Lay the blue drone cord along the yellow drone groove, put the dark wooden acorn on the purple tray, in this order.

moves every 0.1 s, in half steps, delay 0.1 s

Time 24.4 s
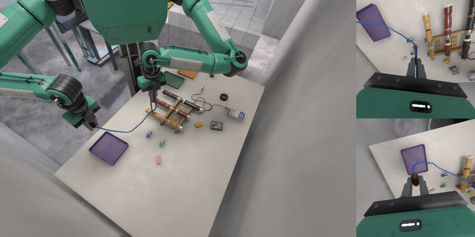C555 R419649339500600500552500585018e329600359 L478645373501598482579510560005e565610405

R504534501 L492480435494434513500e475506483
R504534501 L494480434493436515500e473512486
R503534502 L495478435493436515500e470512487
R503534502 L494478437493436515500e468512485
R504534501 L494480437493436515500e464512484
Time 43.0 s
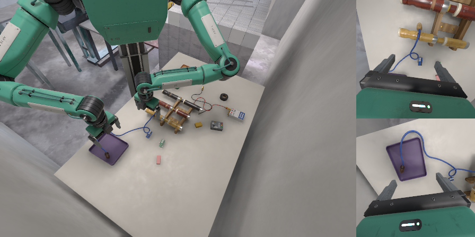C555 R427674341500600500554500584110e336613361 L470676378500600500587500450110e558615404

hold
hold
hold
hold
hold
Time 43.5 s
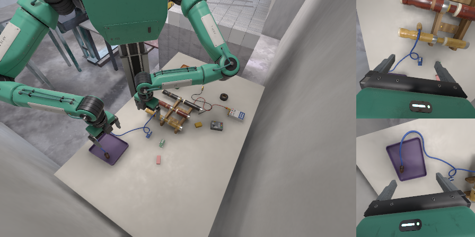C555 R427674341500600500554500584110e336613361 L470676378500600500587500450110e558615404

hold
hold
hold
hold
hold
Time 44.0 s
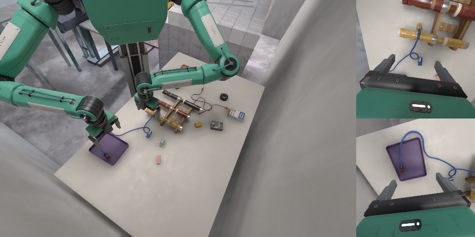C555 R427674341500600500554500584110e336613361 L470676378500600500587500450110e558615404

hold
hold
hold
hold
hold
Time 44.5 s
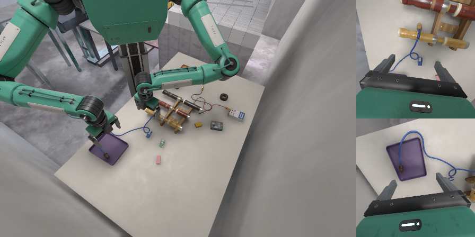C555 R427674341500600500554500584110e336613361 L470676378500600500587500450110e558615404

hold
hold
hold
hold
hold
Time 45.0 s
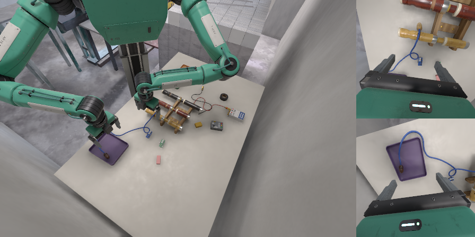C555 R427674341500600500554500584110e336613361 L470676378500600500587500450110e558615404

hold
hold
hold
hold
hold
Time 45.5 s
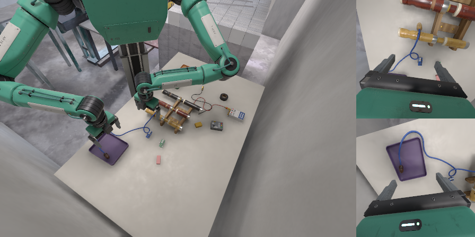C555 R427674341500600500554500584110e336613361 L470676378500600500587500450110e558615404

done
